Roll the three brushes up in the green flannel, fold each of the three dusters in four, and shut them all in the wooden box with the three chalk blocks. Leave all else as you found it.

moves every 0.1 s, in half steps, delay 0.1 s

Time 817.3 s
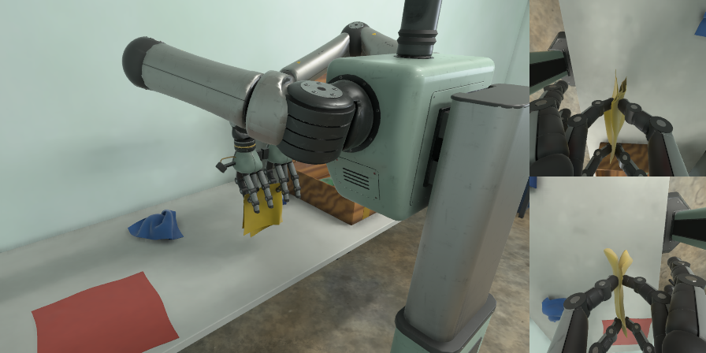C525 R511620496499600496561498421001t500493643i523577646m500511644r477578645e570514531 L489620480504600500440503580000t500508644i523423645m500490647r477421645e446522425

R520442500500494498500 L522442496500496500500
R520448500500494500500 L522446494500496500500
R512466498 L514466496
R506488498 L506488498
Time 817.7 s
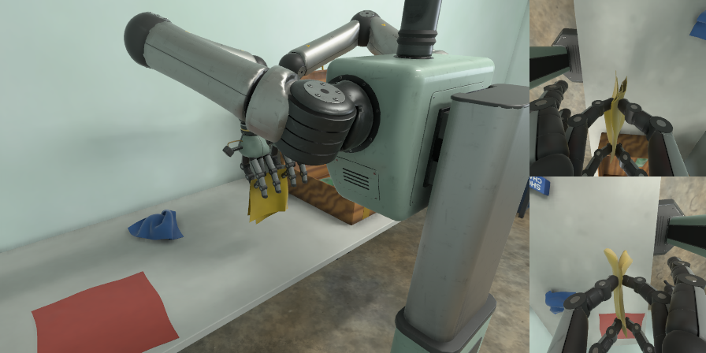C525 R514608497499600496564498423001t500493643i523577646m500511644r477578645e576507531 L494608479504600501437502577000t500508644i523423645m500490647r477421645e448512424

hold
hold
hold
hold
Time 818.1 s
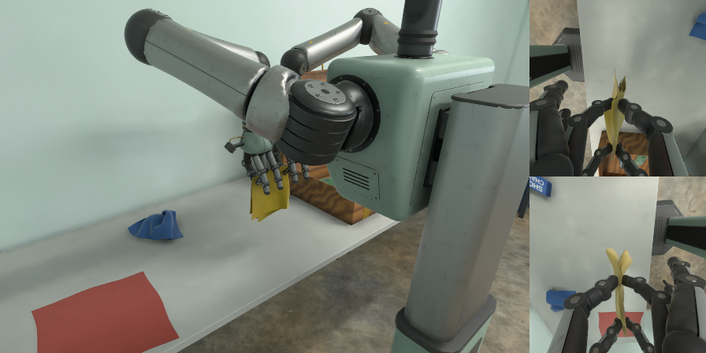C525 R515607497499600496564497423001t500493643i523577646m500511644r477578645e576506531 L494607479504600500437503577000t500508644i523423645m500490647r477421645e449511424

hold
hold
hold
hold
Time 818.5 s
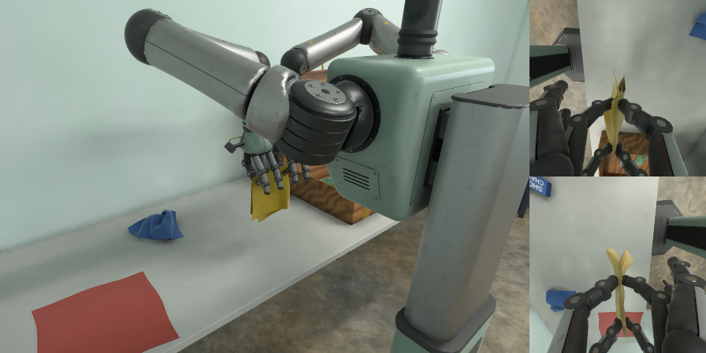C525 R515607496499600496564497423001t500493643i523577646m500511644r477578645e576506531 L494607479504600500437502577000t500508644i523423645m500490647r477421645e449511424

B500499500
B500496500
B500490500
L504498498 B500483500
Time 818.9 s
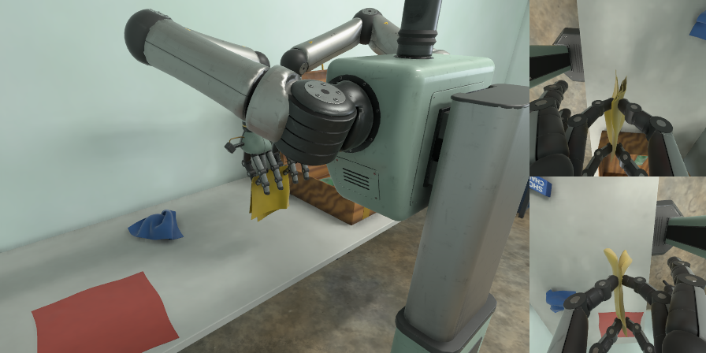C525 R515607497499600496564497423001t500493643i523577646m500511644r477578645e577506531 L494607479505600501437502577000t500508644i523423645m500490647r477421645e449511425

B500477500
B500471500
B500465500
B500459500
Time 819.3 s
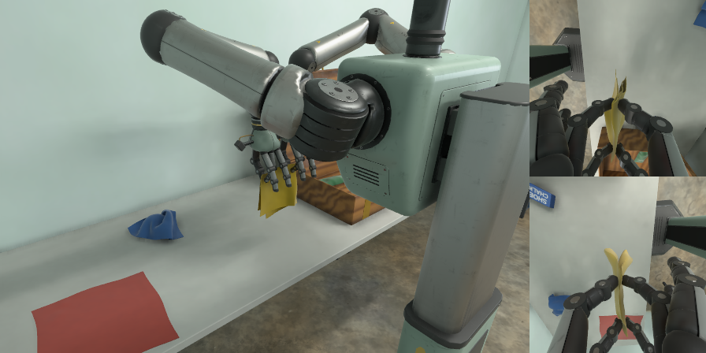C525 R522607503499600496564497423001t500493643i523577646m500511644r477578645e584506537 L502607485505600501437502577000t500508644i523423645m500490647r477421645e456511431

B500455500
B500450501
B500445501
B500441500
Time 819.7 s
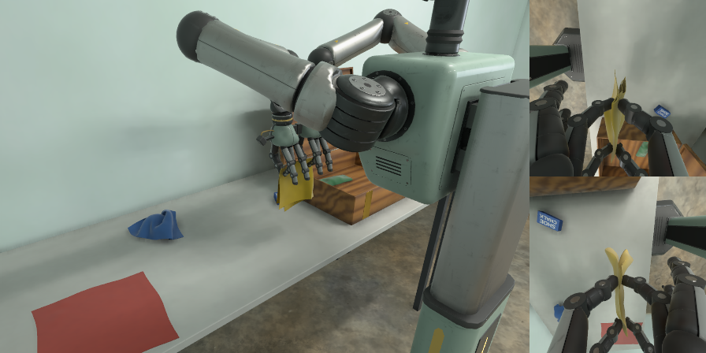C525 R539607517499600496564497423001t500493643i523577646m500511644r477578645e604506553 L519607499505600501436502577000t500508644i523423645m500490647r477421645e476511446

B500437500
B501435500
B500432500
B500430500
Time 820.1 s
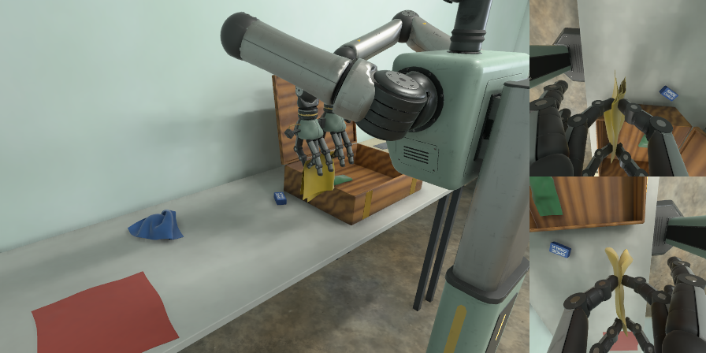C525 R561607535499600496564497423001t500493643i523577646m500511644r477578645e625506572 L540607517504600501436502577000t500508644i523423645m500490647r477421645e498511465

B500428501
B500427500
B500427500
B500427500
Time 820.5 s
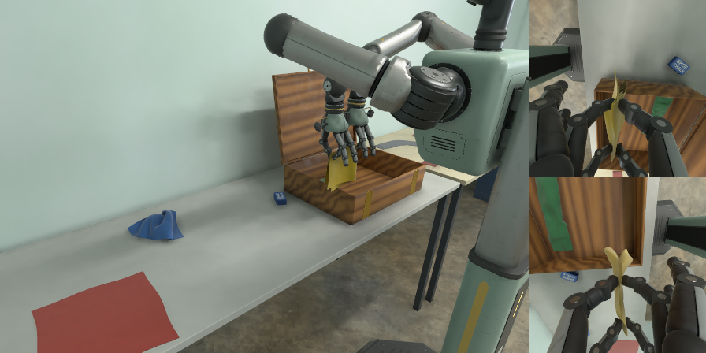C525 R585607555499600496564497423001t500493643i523577646m500511644r477578645e650506592 L564607537504600500436502577000t500508644i523423645m500490647r477421645e522511485

B500427501
B501428501
B501429500
B500432500
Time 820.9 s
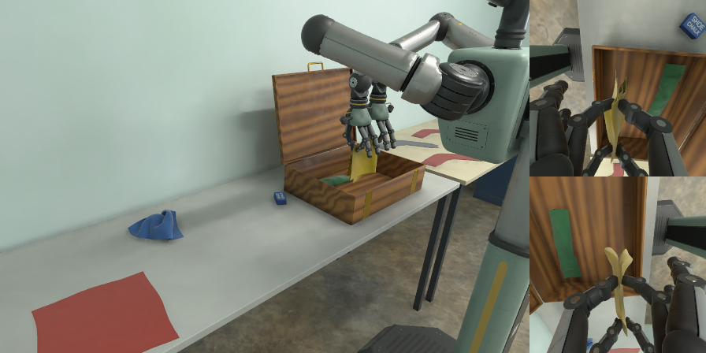C525 R606607572499600496564497423001t500493643i523577646m500511644r477578645e667506607 L586607555504600500436502577000t500508644i523423645m500490647r477421645e540511499

B500435500
B500438500
R500498496 B500442500
B500447501
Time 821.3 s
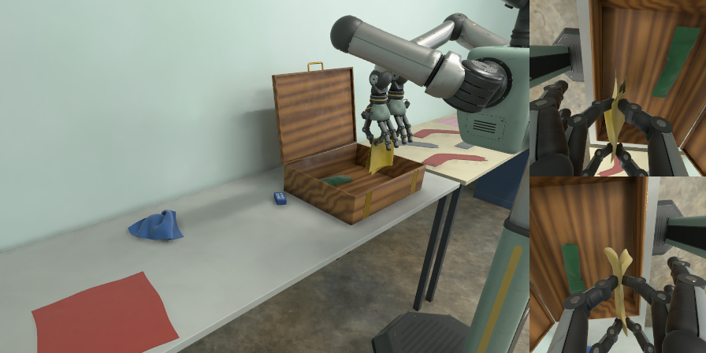C525 R628607591499600496564497423001t500493643i523577646m500511644r477578645e689506625 L608607573504600500436502577000t500508644i523423645m500490647r477421645e562511518

B500451500
B500455500
B500462500
B500467500
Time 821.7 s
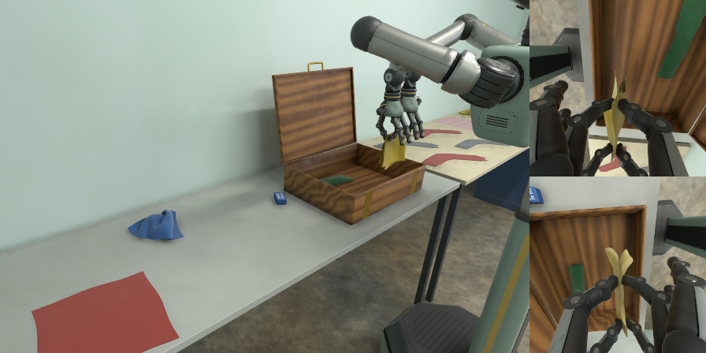C525 R645607605499600496564497423001t500493643i523577646m500511644r477578645e706506639 L624607587504600500436502577000t500508644i523423645m500490647r477421645e579511532

B500473500
B500479500
B500485500
B500492500
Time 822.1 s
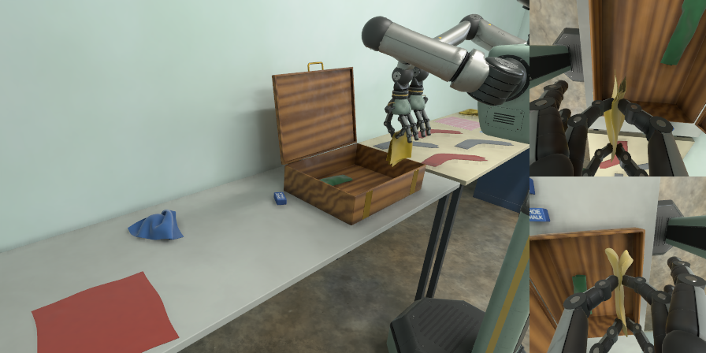C525 R654607613499600496564497423001t500493643i523577646m500511644r477578645e715506647 L634607595504600500436502577000t500508644i523423645m500490647r477421645e588511539

hold
hold
hold
Le508482502
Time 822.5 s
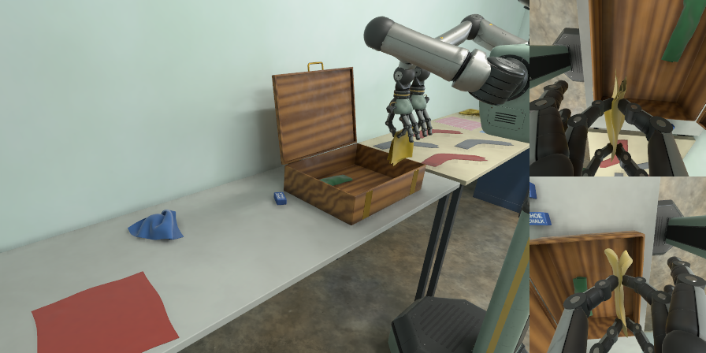C525 R655607614499600496564497423001t500493643i523577646m500511644r477578645e717506648 L635607596504600500436502577000t500508644i523423645m500490647r477421645e589511541

L504498500e520458502
Le528444502
L504498498e530444502
Le534446504
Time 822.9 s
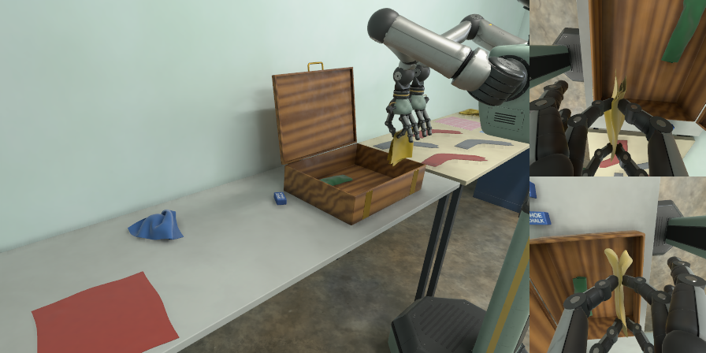C525 R656607614499600496564497423001t500493643i523577646m500511644r477578645e717506648 L635607596504600500436502577000t500508644i523423645m500490647r477421645e595501541

R500502496 L500502496e534452506
R502522492498500498500 L502520492498500496500e516484508
R506544488496500494500 L504544488498500492500e494522512
R506556486494500492500 L506558486498500490500
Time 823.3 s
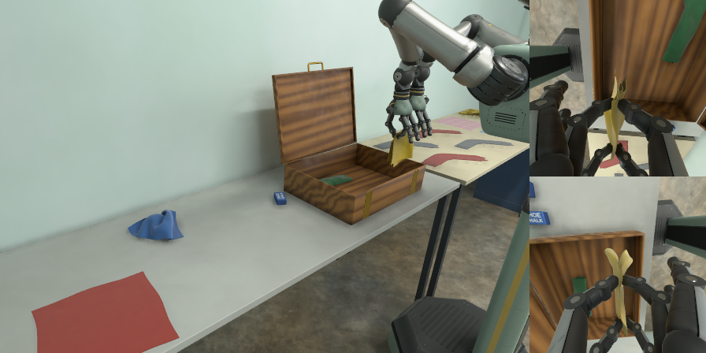C525 R656610613500600495564496423001t500493643i523577646m500511644r477578645e715509649 L636610595506600499436504577000t500508644i523423645m500490647r477421645e598497542

R506558484494500494500 L504558484498500490500
R506558482496500494500 L506558484496500490500
R506556486496500494500 L506556486496500492500
R502552492496500494500 L504552492498500492500
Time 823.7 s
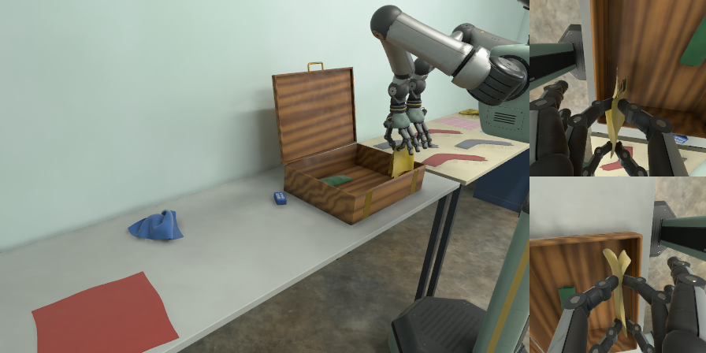C525 R657623609506599491564489424001t500493643i523577646m500511645r477578645e709518649 L636623592513599497437511577000t500508644i523423645m500490647r477421645e594507545

R498548498496500494500 L496546500498500492500
R492544506496500496500 L490542506496500494500e498530516
R486540514494500496500 L486540514496500496500
R484534522 L484536522496500496500
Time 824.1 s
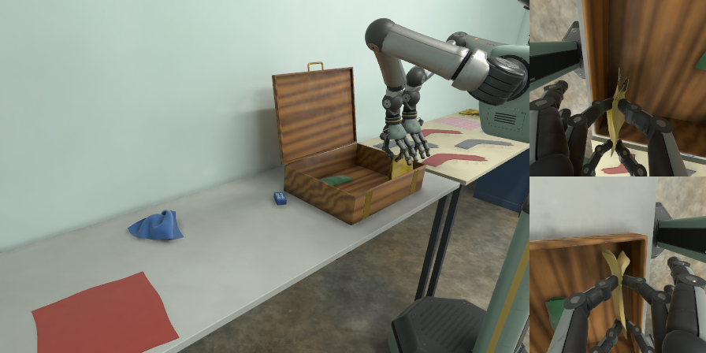C525 R656633609510599488563484424001t500493643i523577646m500511645r477578645e706524648 L635632592518598494437516576000t500508644i523423645m500490647r477421645e593513547

R480530526496500498500 L482532526496500496500
R478528526 L478528526
R476528526e478516486 L476528526
R476528528500500500500 L478528528
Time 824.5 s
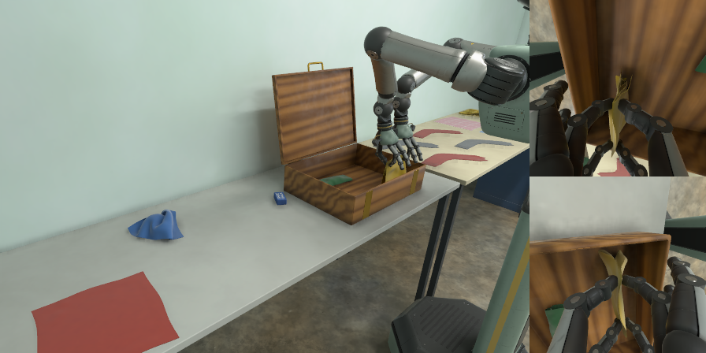C525 R652640615512598484563480425001t500493643i523577646m500511645r477578645e703529647 L631640598521597492438520576000t500508643i523423645m500490647r477421645e594519551

R476528528 L478526528
R476526528 L476526530
R476526528 L478526530
R476528528 L478528528
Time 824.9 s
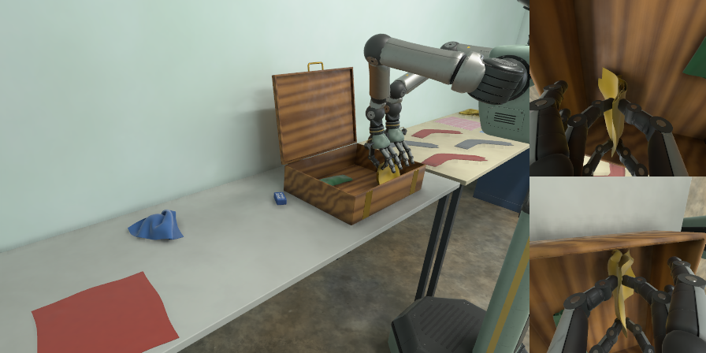C525 R646646621512598484563480425001t500493643i523577646m500511645r477578645e699533645 L625646604521597492438520576000t500508643i523423645m500490647r477421645e596525556

R478528528 L478528526
R478528528 L478528528
R476526528 L478526528
R478524526 L478524526500498500500
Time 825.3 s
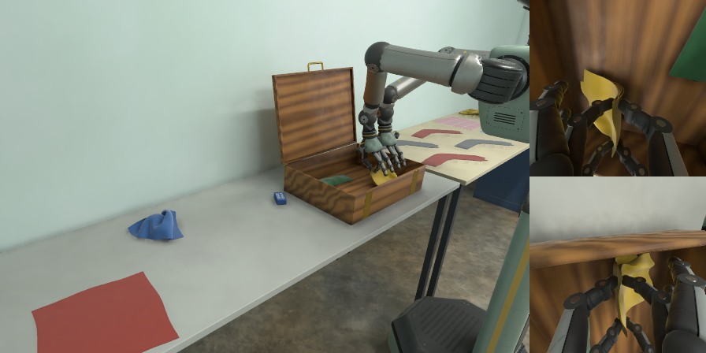C525 R641653628512598484563480425001t500493643i523577646m500511645r477578645e694538641 L620652611521597492438520576000t500508643i523423645m500490647r477421645e598531560

R478522526e480538478 L478524526
R478520528e480542476 L478520526
R478518526e476538470 L478518526
R478516526e474540466 L480518526
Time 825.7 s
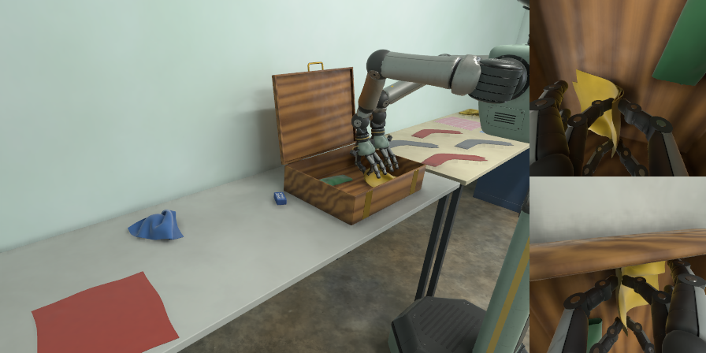C525 R636658634512598484563480425001t500493643i523577646m500511645r477578645e690546637 L615658617521597491438520575000t500508643i523423645m500490647r477421645e602537564

R482516524 L480516524
R488510514 L488508516
hold
hold
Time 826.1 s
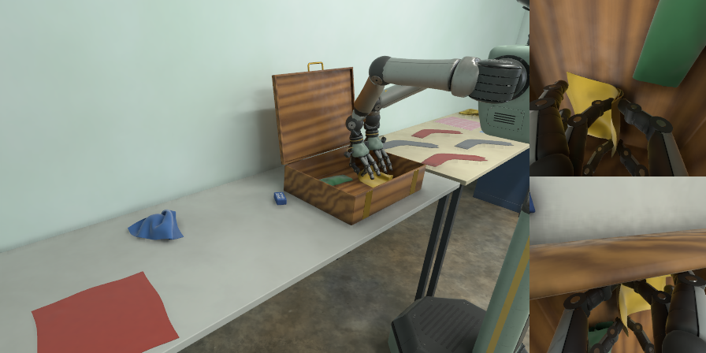C525 R631662639512598484563480425001t500493643i523577646m500511645r477578645e686552631 L611661622521597491437520575000t500508643i523423645m500490647r477421645e605542567

hold
L502498498
hold
R504498500
R506498500
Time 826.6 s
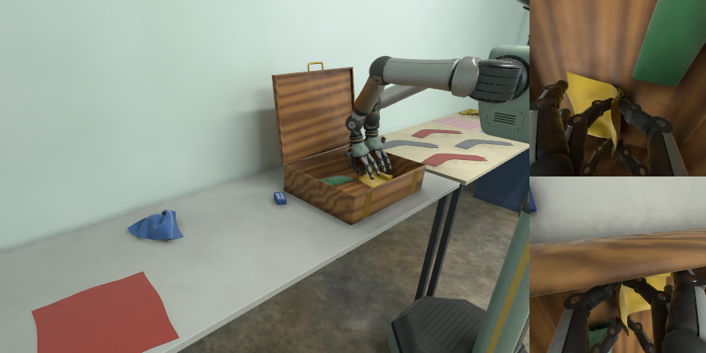C525 R631662639512598484563480425001t500493643i523577646m500511645r477578645e686552631 L611661622521597492437520575000t500508643i523423645m500490647r477421645e605542567

hold
hold
hold
Rt500518490m500471484 L500498500t500481489i500498499m500535478r500499499
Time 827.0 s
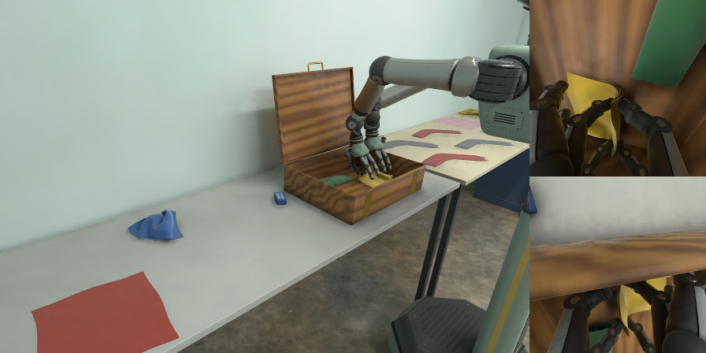C525 R632662640512598484563480425001t500493643i523577646m500511645r477578645e686552632 L611661622521597492437520575000t500508643i523423645m500490647r477421645e605542567

R502496500t500515492m500475488 L500498502t500489495i500490495m500523488r500490494
R502496502t500509495i500506497m500481492r500506497 L502498502t500503500i500481490m500503497r500483489
R502496502t500500499i500517490m500493498r500517490 L500498502500502500500t500504502i500482489m500499500r500482489
R500496504t500489501i500517490m500505501r500518489 L498496504t500509502i500487491m500494500r500487491
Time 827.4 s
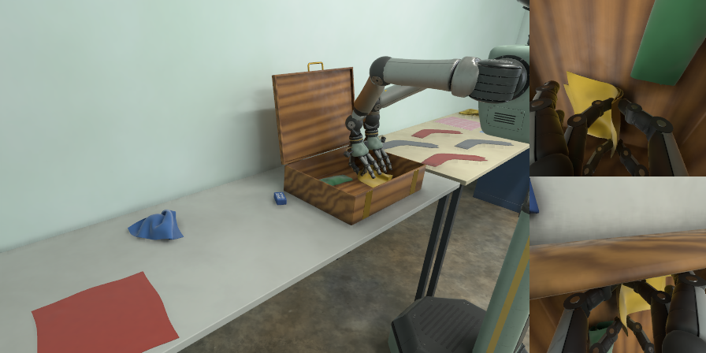C525 R631661640512598484563480425001t500492643i523583643m500511645r477584642e686552631 L610661623521597492438520576003t500511644i523406636m500490646r477407636e606542568

R498494506t500492502i500513491m500503502 L498494506t500506501i500494495m500496500r500491493
R498492506502502502500t500489502i500512491m500508502r500509493 L496492508502500502500t500507500m500494500
R496490508506502506500t500495501i500509493m500503501r500507494 L494490508506500504500t500501500m500499500
R494488512508500508500t500494500m500505500 L492486510508500506500t500503500m500496500r500496496
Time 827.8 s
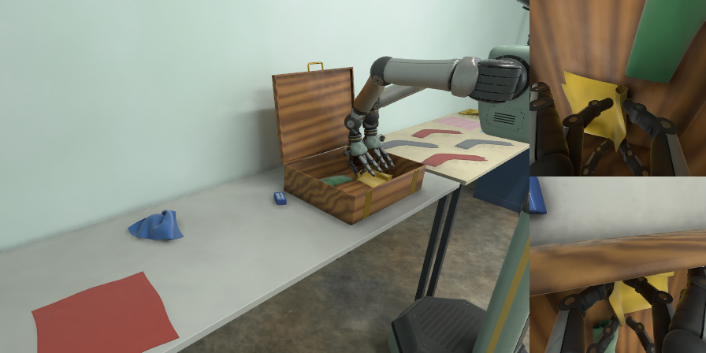C525 R630660642510599486562483424017t500482645i523600631m500516647r477599632e686551632 L609660625519598493438518576015t500517645i523402634m500485646r477400631e606541568

R492484512506500506500t500499500m500501500 L490484512508498506500i500496496m500498500r500497497
R492480510506500506500t500496500m500504500 L490482512506500506500t500505500m500495500e496504496
R492478510508500506500t500499500m500501500r500501499 L490478510506500506500t500502500m500499500r500497497e494502492
R494472508508500506500t500495500m500505500 L492472506508500506500t500504500i500498498m500496500e486492488
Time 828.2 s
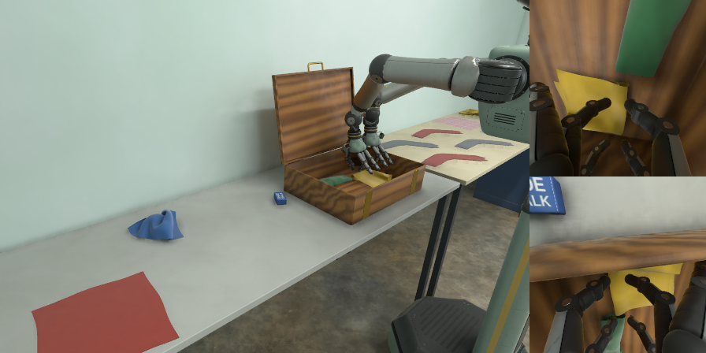C525 R628657645506599492563490423022t500479645i523602630m500519647r477602629e688547634 L607656628515599498437511577021t500520645i523402634m500482646r477400631e604540566

R496464504506500506500t500499500m500501500e512482514 L494464502508500508500t500502500m500498500e482490486
R502456498506500506500t500496500m500504500 L498458494506500506500t500505500i500498498m500495500e476488478
R508450492506500506500t500499500m500501500 L500450488506500506500t500501500m500499500e474478472
R514440486506500504500t500496500m500504500 L500438480504500506500t500504500m500496500e474464470
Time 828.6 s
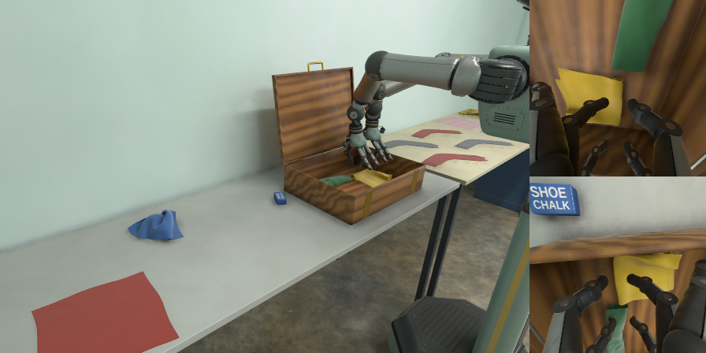C525 R627649646502600496564496423027t500477645i523602630m500522647r477603629e691543638 L605649628511599503437505577027t500523645i523404635m500479646r477400631e600537562

R522438478t500499500m500501500 L506436468498500504500t500502500i500496496m500499500e482456474
R530436470t500496500m500504500 L507436460496500504500t500505500m500495500
R539438463498502500500t500499500m500501500 L509440454496502504500t500501500m500499500
R547444457498510500500t500496500m500504500 L509444450496510504500t500504500m500496500
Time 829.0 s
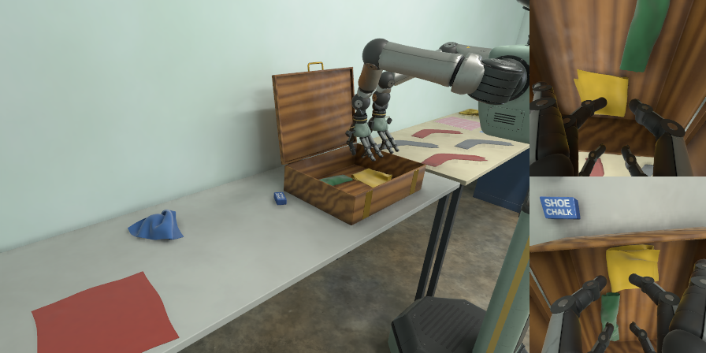C525 R633634639500600498563498422034t500474645i523602630m500525647r477603629e700531645 L606634620507600503437502578034t500527645i523405635m500475646r477400631e594524553

R557454451500518498500t500499500m500501500 L509452446496518504500t500501500m500499500
R565460447500522498500t500496500m500504500 L509458444496522504500t500505500m500495500
R569464443500522498500t500499500m500501500e540482521 L509464442496524504500t500501500m500499500
R571468443500522498500t500496500m500504500e536464513 L509468442496524504500t500504500m500496500
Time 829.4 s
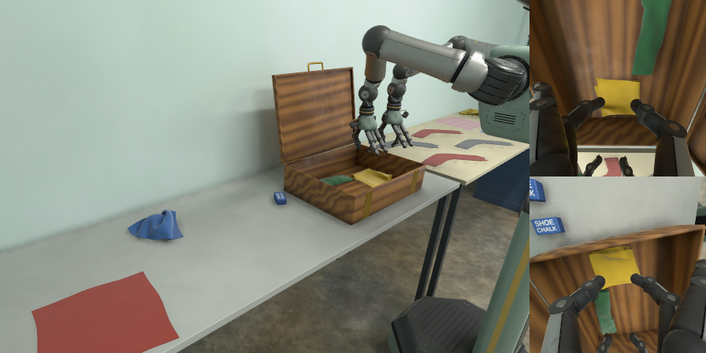C525 R646625628500600498551498414039t500471645i523602630m500528647r477603629e710526651 L608625608504600500450502586040t500529645i523405635m500472647r477400631e590515545

R567472447498522498500t500493500m500506500e532464510 L507470446496520506500t500507500m500494500
R544482465498514498500t500490500m500509500 L506482466496512504500t500509500m500491500
R516492488 L504492488
L502500500
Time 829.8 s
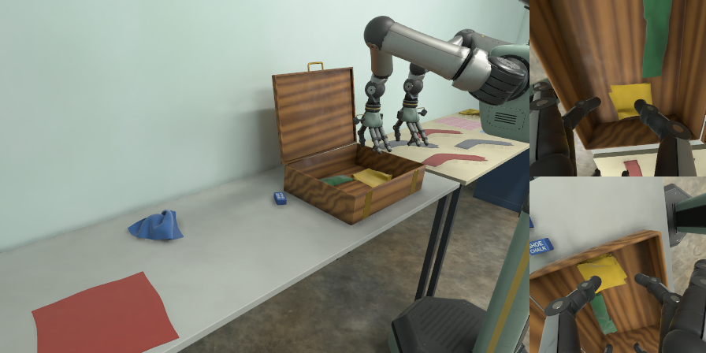C525 R655621621501600498541498409054t500464645i523602630m500535647r477603629e715521652 L609621600501600497458503591054t500536645i523405635m500465647r477400631e590511541

hold
hold
hold
R504498496 L504496496
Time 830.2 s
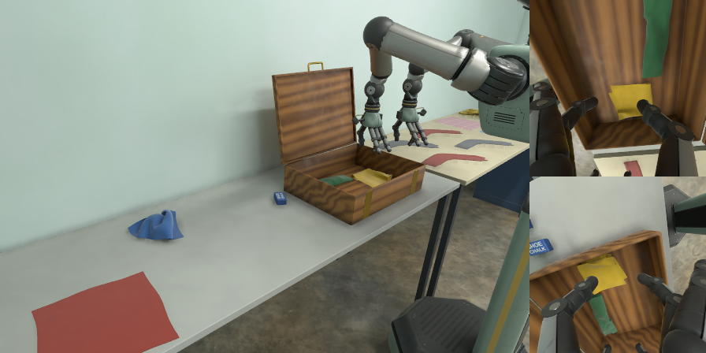C525 R655622621501600497542497409058t500461645i523602630m500537647r477603629e715521652 L609622601501600497458503591057t500538645i523405635m500463647r477400631e590511541

R502498496 L504496498
hold
hold
hold
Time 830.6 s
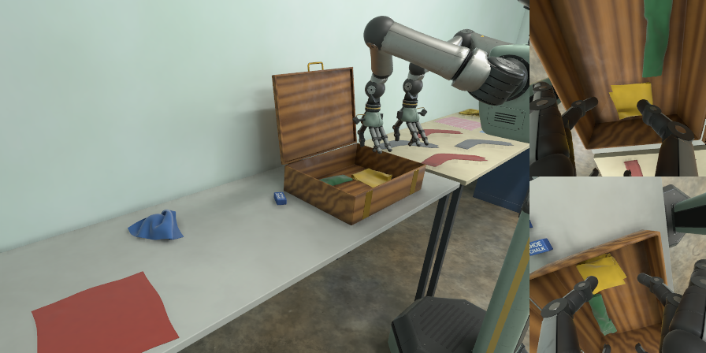C525 R655622621501600498542497409058t500461645i523602630m500537647r477603629e715521652 L609621600501600497458503591057t500538645i523405635m500463647r477400631e590511541

hold
hold
B500503500
B500508500
B500513500
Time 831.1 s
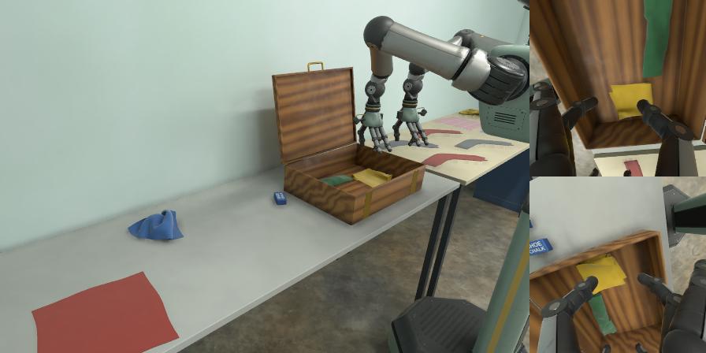C525 R654622621501600497542497409058t500461645i523602630m500537647r477603629e714521651 L609621600501600497458503591057t500538645i523405635m500463647r477400631e589511540

B500518500
B500522500
B500526500
B500530501
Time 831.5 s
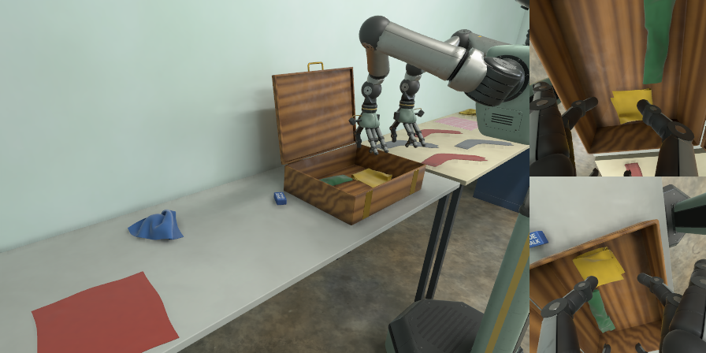C525 R649622616501600497542497409058t500461645i523602630m500537647r477603629e709521647 L604621596501600497458503591057t500538645i523405635m500463647r477400631e584511536

B500534501
B500538501
B499542500
B499546500
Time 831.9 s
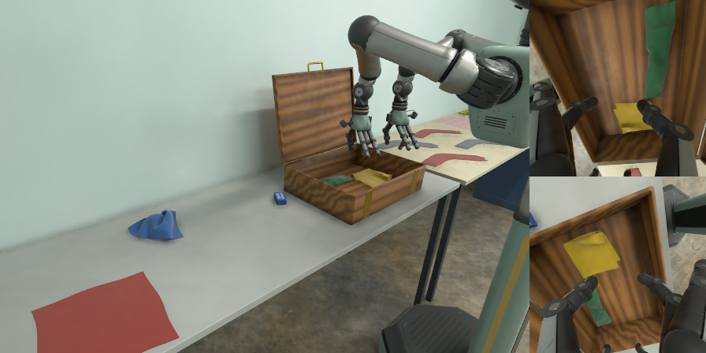C525 R636622605501600497542497409058t500461645i523602630m500537647r477603629e694521635 L591621585501600497458503591057t500538645i523405635m500463647r477400631e569511524

B500549501
B500552501
B500554501
B500558501
